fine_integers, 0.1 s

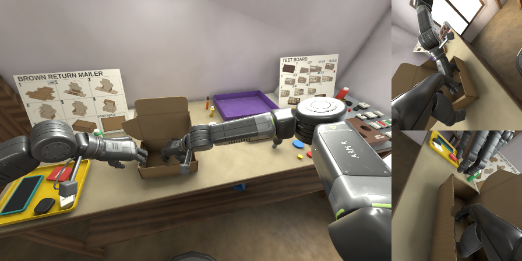R 485 -27 18, 15 -6 -99, 51 86 2, 50, tips 13 18 123, 23 83 125, 6 83 125, -10 40 65, -21 39 58. L 439 118 113, 29 3 -96, -9 100 0, 43, tips 15 -18 124, 24 -76 125, 6 -76 125, -10 -40 66, -22 -40 59. Base. Camera 112 -18 541, 70 -18 -69, -23 -97 2
48477,-2725,1767,7953,28745,-269,5009,1347,1786,12349,2270,8252,12509,615,8338,12513,-984,4000,6463,-2136,3920,5830,43899,11818,11326,-1272,28429,196,4269,1508,-1815,12418,2356,-7581,12529,630,-7586,12520,-992,-4024,6597,-2151,-3955,5920,0,0,0

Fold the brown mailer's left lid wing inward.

48304,-3312,241,8028,28793,-648,5746,1470,1030,12436,2323,8312,12562,609,8267,12492,-991,4000,6470,-2106,3923,5840,46623,14172,11498,-3175,29369,59,4857,1509,-1458,12418,2356,-7827,12529,629,-7832,12520,-995,-4041,6529,-2088,-3964,5885,-3,-2,-3
